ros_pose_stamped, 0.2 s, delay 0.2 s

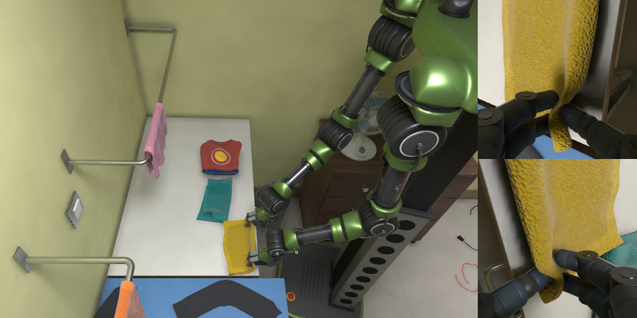R 426 90 816, 57 0 -82, 81 21 55, 0, tips 0 -11 143, 12 6 145, -12 6 145. L 380 266 816, 56 0 -83, -81 -21 -55, 0, tips 0 11 143, 12 -7 146, -12 -7 145. Base. Camera 352 875 2075, 12 -67 -73, -97 -23 5
right_pose: {position: {x: 0.4262, y: 0.0902, z: 0.8163}, orientation: {x: 0.600, y: 0.743, z: 0.187, w: 0.229}}
right_gripper: {position: 0.0003}
right_thumb: {thumb_x: 0.0000, thumb_y: -0.0112, thumb_z: 0.1434}
right_index: {index_x: 0.0115, index_y: 0.0062, index_z: 0.1453}
right_middle: {middle_x: -0.0115, middle_y: 0.0060, middle_z: 0.1451}
left_pose: {position: {x: 0.3803, y: 0.2657, z: 0.8161}, orientation: {x: -0.744, y: 0.600, z: -0.227, w: 0.185}}
left_gripper: {position: 0.0005}
left_thumb: {thumb_x: 0.0000, thumb_y: 0.0106, thumb_z: 0.1434}
left_index: {index_x: 0.0115, index_y: -0.0073, index_z: 0.1455}
left_middle: {middle_x: -0.0115, middle_y: -0.0066, middle_z: 0.1451}
base: {forward: 0.0000, left: 0.0000, turn_left: 0.000}

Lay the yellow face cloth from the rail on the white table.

right_pose: {position: {x: 0.4217, y: 0.0888, z: 0.8065}, orientation: {x: 0.600, y: 0.744, z: 0.185, w: 0.228}}
right_gripper: {position: 0.0000}
right_thumb: {thumb_x: 0.0000, thumb_y: 0.0071, thumb_z: 0.1346}
right_index: {index_x: 0.0115, index_y: -0.0088, index_z: 0.1380}
right_middle: {middle_x: -0.0115, middle_y: -0.0079, middle_z: 0.1386}
left_pose: {position: {x: 0.3755, y: 0.2639, z: 0.8067}, orientation: {x: -0.745, y: 0.600, z: -0.227, w: 0.182}}
left_gripper: {position: 0.0000}
left_thumb: {thumb_x: 0.0000, thumb_y: -0.0069, thumb_z: 0.1346}
left_index: {index_x: 0.0115, index_y: 0.0069, index_z: 0.1384}
left_middle: {middle_x: -0.0115, middle_y: 0.0069, middle_z: 0.1385}
base: {forward: -0.0002, left: 0.0001, turn_left: 0.000}
